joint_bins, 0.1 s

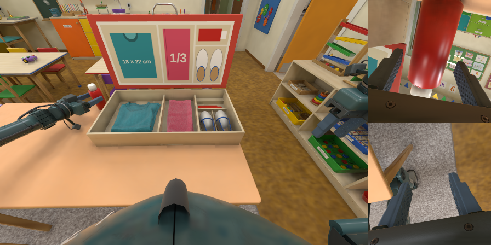R joints 98 90 -79 121 -80 106 -146, 321 -400 180, 1 1 -100, -3 -100 -1, 51. L joints 63 61 -82 65 19 21 -120, 671 404 80, 90 -40 -17, 41 91 -1, 71. Torso joints 258. Base. Head -3 45. Camera 110 -4 448, 71 -4 -71, -5 -100 0

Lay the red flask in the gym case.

128 128 128 128 128 128 128 119 129 126 127 125 127 128 129 164 128 128 128 128 128 128
